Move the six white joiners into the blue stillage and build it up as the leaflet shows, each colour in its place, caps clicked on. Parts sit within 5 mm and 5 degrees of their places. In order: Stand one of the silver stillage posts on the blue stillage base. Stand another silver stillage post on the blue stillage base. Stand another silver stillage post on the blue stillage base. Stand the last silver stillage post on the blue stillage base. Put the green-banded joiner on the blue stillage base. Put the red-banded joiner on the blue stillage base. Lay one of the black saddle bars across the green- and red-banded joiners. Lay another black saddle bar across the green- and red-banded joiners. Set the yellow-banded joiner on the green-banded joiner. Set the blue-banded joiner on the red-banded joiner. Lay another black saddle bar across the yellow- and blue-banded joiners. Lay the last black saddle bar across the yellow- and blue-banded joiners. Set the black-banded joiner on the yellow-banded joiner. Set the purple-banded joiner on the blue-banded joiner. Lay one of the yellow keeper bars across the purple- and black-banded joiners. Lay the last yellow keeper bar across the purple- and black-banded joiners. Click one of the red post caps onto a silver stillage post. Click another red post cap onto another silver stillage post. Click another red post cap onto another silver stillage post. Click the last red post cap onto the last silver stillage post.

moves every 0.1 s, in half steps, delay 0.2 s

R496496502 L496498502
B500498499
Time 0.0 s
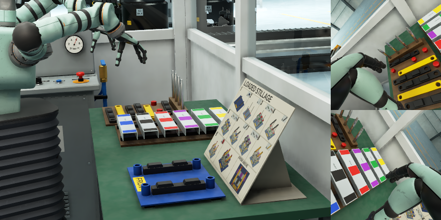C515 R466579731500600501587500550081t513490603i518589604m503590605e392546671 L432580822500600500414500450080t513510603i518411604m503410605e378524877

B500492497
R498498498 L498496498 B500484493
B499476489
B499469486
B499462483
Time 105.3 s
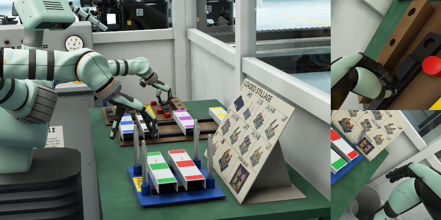C515 R476596573499600500599500515081t513490603i518589604m503590605e381548555 L494649853498599517401500490007t513471605i518451605m503451605e413597802

L492508499500502500500i500499501
L488508499
L480508501
L476508500
L476508498
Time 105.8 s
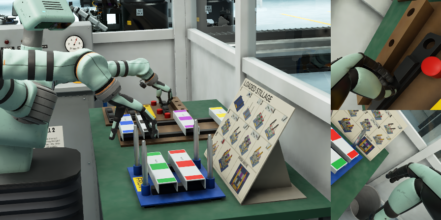C515 R476596572499600501599500515081t513490603i518589604m503590605e381548555 L493649853499599517400501490007t513470605i518450606m503451605e412598803

L484504499
L492496501i500502499
L496484502e500484502
L498472500
L496476498
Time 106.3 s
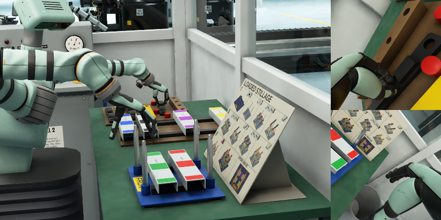C515 R476596573500600500599500515081t513490603i518589604m503590605e381548555 L489649853499599517400501490007t513471605i518451606m503451605e407596804

Li500499500
hold
hold
hold
hold
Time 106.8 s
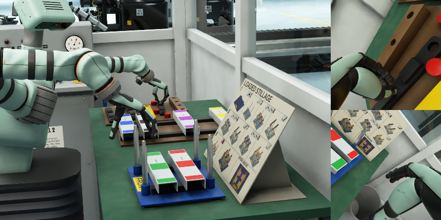C515 R476596573500600500599500515081t513490603i518589604m503590605e381548555 L489646853499599517400500490007t513471605i518451605m503451605e406593805

L500484498t500505499i500495500m500495500
L502472498502502500500t500511499i500489500m500489500
L502478498t500515500i500486500m500486500
hold
Li500494500m500494500
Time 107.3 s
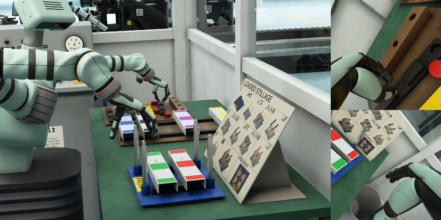C515 R476596573500600500599500515081t513490603i518589604m503590605e381548555 L490643853499598517400500491016t513475604i518446605m503446605e407592805

hold
L498500498
L498518498
L498538498
L498542498498500500500
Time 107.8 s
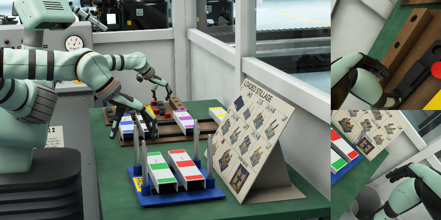C515 R476596573500600500599500515081t513490603i518589604m503590605e381548555 L490643853499598518400500491038t513486605i518436605m503435605e407593805

L498534500
L498518500
hold
hold
Lt500496500i500502500m500503500
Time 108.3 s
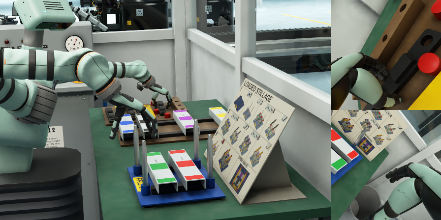C515 R476596573499600500599500515081t513490603i518589604m503590605e381548555 L490652853498599517400500491038t513486605i518436605m503435605e409597804

L498498498t500494500i500504500m500505500
Lt500494500i500504500
L498498498t500495500i500504500m500505500
Lt500495500i500504500m500505500
Lt500501500i500504500m501500500
Li500504501m500499500
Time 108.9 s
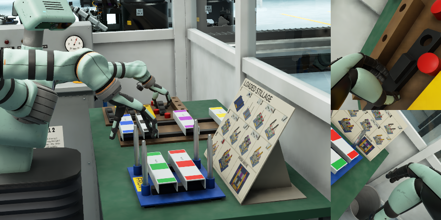C515 R476596573500600500599500515081t513490603i518589604m503590605e381548555 L490652853499599517400500491028t513481605i518439605m503440605e409597804

Lt500497499i500501500m500501499
Lt501489498i500504499m500504499
Lt501483496i500508497m500506498
L498494498t501481495i500512497m500507498
L498472498m500508498
L498448494
L498438470500506500500
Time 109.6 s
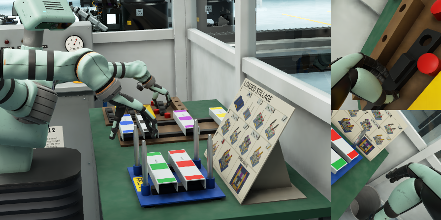C515 R476596573499600500599500515081t513490603i518589604m503590605e381548555 L490652852498599517400500491025t513479604i518441605m504441605e408596804

L498442444500512500500i499510497
L498454420500516500500
L499466402500520500500
L502472396500520500500
L502472396498520500500
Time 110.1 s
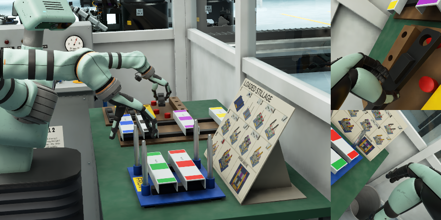C515 R476596573500600500599500515081t513490603i518589604m503590605e381548555 L490639839500598518400500501025t513479605i518442605m503442605e399586807

L499472398498522500500
L499472398498522500500
L502472396498520500500e498480498
L502472396498520500500
L502472396498522500500
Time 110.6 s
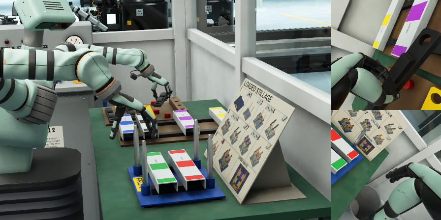C515 R476596573499600500599500515081t513490603i518589604m503590605e381548555 L491633813503598518402500518025t513479605i518442605m503442605e395579807

L502474396498522502500
L501472398498520502500
L501472398498520500500
L499472398498522500500
L499472398498522500500
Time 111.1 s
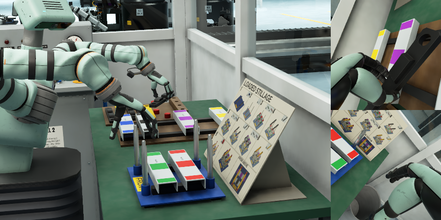C515 R476596573499600500599501515081t513490603i518589604m503590605e381547555 L492626785506598516407499536025t513479605i518442605m503442605e398578806

L501472398498520500500
L501472398500520500500
L501472398500520500500
L501472398498520500500
L499472398498522500500
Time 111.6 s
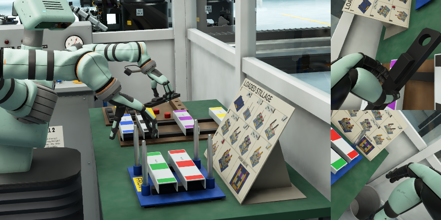C515 R476596573499600500599500515081t513490603i518589604m503590605e381547555 L493619757509598515416499554025t513479605i518442605m503442605e409582804

L499472400498522500500
L499474400498520500500
L501474400498520500500
L501472400500520498500
L499472400500520498500
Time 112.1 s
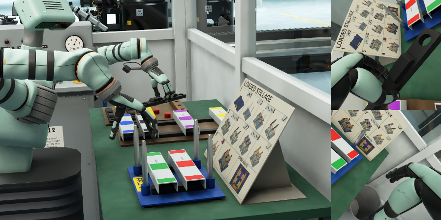C515 R476596573499600500599500515081t513490603i518589604m503590605e381547555 L494612725511599512429500571025t513479605i518442605m503442605e432585793

L499472400498520500500
L499472402498520500500
L501474410498518500500
L500476418498516500500
L500478422498516498500
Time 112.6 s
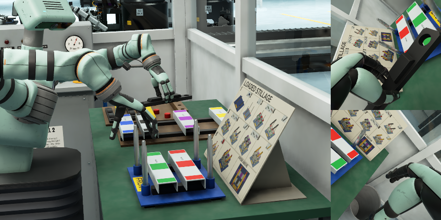C515 R476596572499600500599500515081t513490603i518589604m503590605e381547555 L494606700514599510443499582025t513479605i518442605m503442605e447582780

L499480432498516498500
L497486460
hold
hold
hold
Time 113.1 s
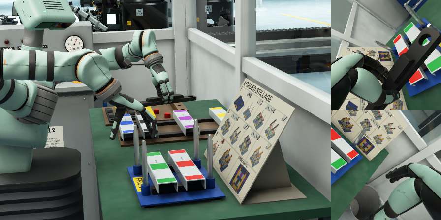C515 R476596572499600501599500515081t513490603i518589604m503590605e381547555 L495601681515599508454499589025t513479605i518442605m503442605e457579765

hold
hold
hold
L498496504
hold
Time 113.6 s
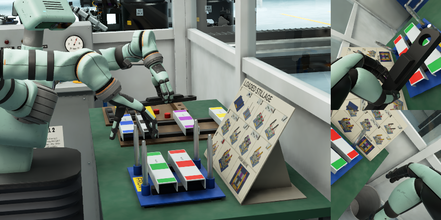C515 R476596572499600501599500515081t513490603i518589604m503590605e381547555 L495601681515599508454500589025t513479605i518442605m503442605e457579765

hold
L498498502
hold
B500496500
B502483501
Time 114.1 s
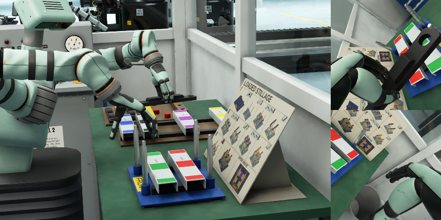C515 R476596572499600501599500515081t513490603i518589604m503590605e381547555 L495602681515599508454500589025t513479605i518442605m503442605e457579765

B504468503
B504458503
B504456503
B504461503
B503474502
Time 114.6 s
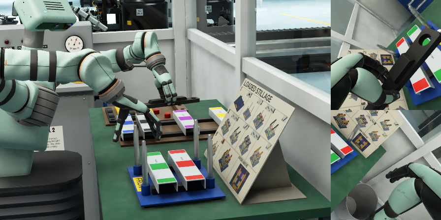C515 R479596562499600500599501515081t513490603i518589604m503590605e385548543 L498602671515599507454501589025t513479605i518442605m503442605e459579753

hold
hold
hold
L498496498
hold
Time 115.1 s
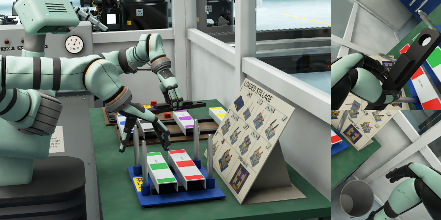C515 R483596552500600500599500516081t513490603i518589604m503590605e388547532 L501601661515599507453501588025t513479605i518442605m503442605e461580744

hold
hold
hold
L495484480500506500500
L498474444500512500500
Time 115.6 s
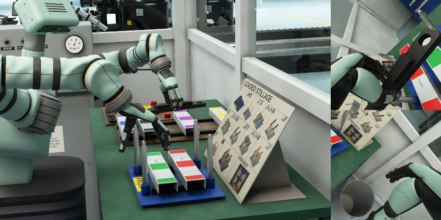C515 R483597550499600501599500516081t513490603i518589604m503590605e388547532 L501602659515599508453500588025t513479605i518442605m503442605e462579743

L500476420500514500500
L501482408500518500500
L501496406498520498500
L501512410498520498500i500509498m500508497
L500524420498518498500
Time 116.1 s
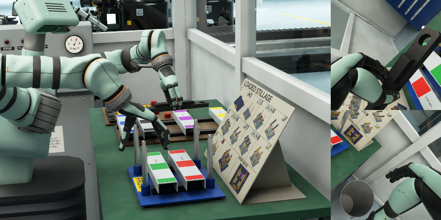C515 R483596550499600501599500516081t513490603i518589604m503590605e388547532 L502597640515599506465499594025t513479605i518442605m503442605e468576724

L497530430498516498500
L498530442498512498500
L499528456498510500500
L498516476
hold
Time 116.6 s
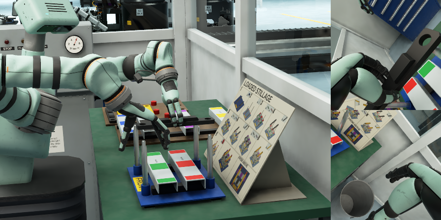C515 R483596551499600500599500516081t513490603i518589604m503590605e388547532 L502604621516599504478500598025t513479605i518442605m503442605e470580710

hold
hold
L498508500500502496500
L498518498502504494500
L498520500
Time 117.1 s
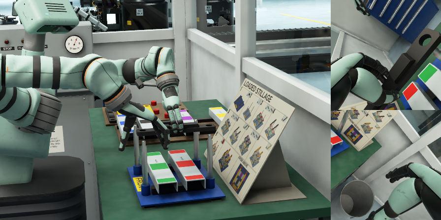C515 R483596551499600500599500516081t513490603i518589604m503590605e388547532 L502607618516599503481501598025t513479605i518442605m503442605e470583707

L496522502
L498528502
L498536502
L498560502
L496580502
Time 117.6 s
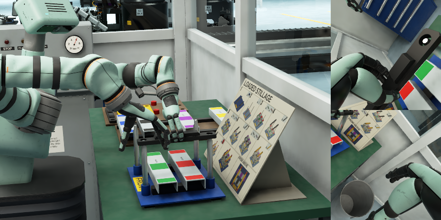C515 R483596551499600501599500516081t513490603i518589604m503590605e388547532 L503615618518598504482500598025t513479605i518442605m503442605e470588707

L496578502
L498564502
L498548502
L498534502
L498516502
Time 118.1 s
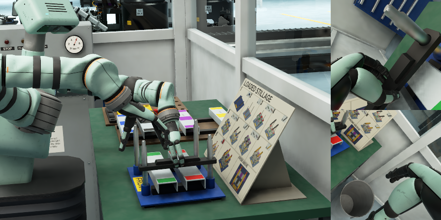C515 R483596551499600501599500516081t513490603i518589604m503590605e388547532 L503635618518598504482500598025t513479605i518442605m503442605e468601708

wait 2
Lt500491498i500505499m500504499
Lt500501500i500501500m500501500
L498496502i500499500m500499500
Lt500501500i500498500m500498500
Lt500501500i500497500m500497500
L496490502t500502500i500497500m500497500
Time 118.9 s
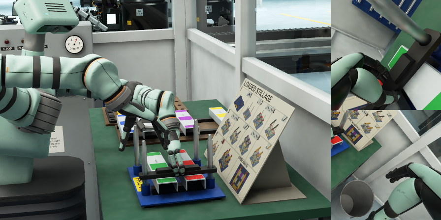C515 R483596551499600501599500516081t513490603i518589604m503590605e388547532 L503638618518598503482500598028t513481605i518441605m503441605e468602708

L496464502t500504500i500497500m500497500
L496438506500498500500
L490430527502492502500
L482436553506486504500t500501500
L474460578508480505500
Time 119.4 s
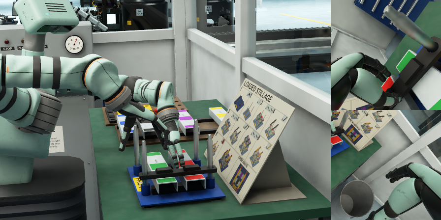C515 R483596551499600501599500516081t513490603i518589604m503590605e388547532 L502630619518598504481500598035t513485605i518437605m503437605e469598708

L469484596510476507500e492480576
L467492602510476507500
L467494600511474509500
L467496600511474509500
L467494600511474509500
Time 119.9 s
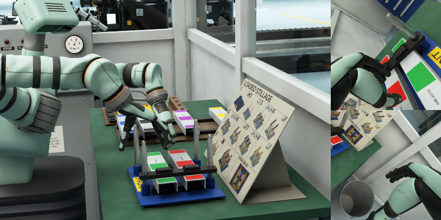C515 R483596551499600501599500516081t513490603i518589604m503590605e388547532 L494622645511598516459490591036t513486605i518437605m503436605e467588731

L467494602511474509500
L468494602511474509500
L468494604514474507500
L468494602512474507500
L468496602511474509500e445478564
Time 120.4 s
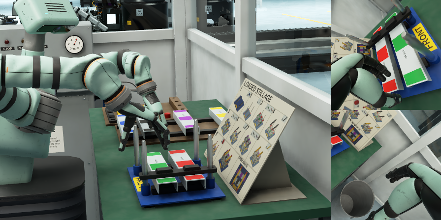C515 R483596551499600501599500516081t513490603i518589604m503590605e388547532 L485621673500596526440479577036t513486605i518437605m503436605e456579752

L467496602511474509500e442480558
L467496602511474509500
L468498602510474507500
L468500602508474505500
L466502604508476503500
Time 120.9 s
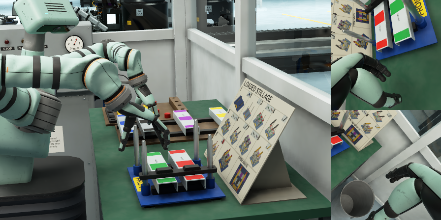C515 R483596551499600501599500516081t513490603i518589604m503590605e389547532 L477621698488594533426470560036t513486605i518437605m503436605e443574766

L464504604506478500500
L465506602504478500500
L467510602502478498500
L467512602502480494500
L465514600501482492500
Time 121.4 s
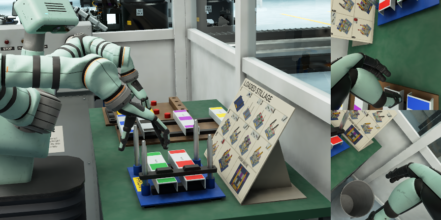C515 R483596551500600501599500516081t513490603i518589604m503590605e389547532 L467623729480592532414468539036t513486605i518437605m503436605e409568781

L465516598499482492500
L465516598499482492500
L465516600499482492500
L465516600499484490500
L465518598499484490500e442476474
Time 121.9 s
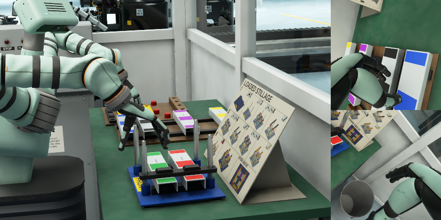C515 R483596551500600501599500516081t513490603i518589604m503590605e389547532 L458628756482594528406475524036t513486605i518437605m503436605e380556777

L465518598499482490500e455486479
L467516598499482490500
L465516600499482490500
L465516600499482490500
L465516598499482490500
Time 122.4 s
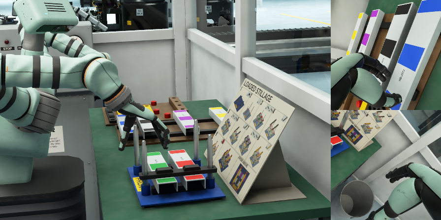C515 R483596551500600500599500516081t513490603i518589604m503590605e389547532 L450633781487596523402484510036t513486605i518437605m503436605e370552772

L465516598499482490500
L465516598497484492500
L465516596499484492500e491534511
L465516592499484490500
L470514584499484490500
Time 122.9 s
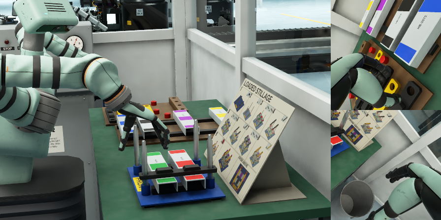C515 R483596551499600501599500516081t513490603i518589604m503590605e389547532 L441639808492598519400493494036t513486605i518437605m503436605e366554772

R498498498 L475512574501486492500
L478510559500490494500
L488504531
L497498508
hold
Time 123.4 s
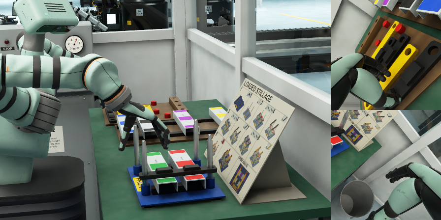C515 R483596551499600500599500516081t513490603i518589604m503590605e389548532 L433643829497599517402500481036t513486605i518437605m503436605e366564775

L498496498
L498500498
L498518496500498500500
L500534496
L500536498
L498528498
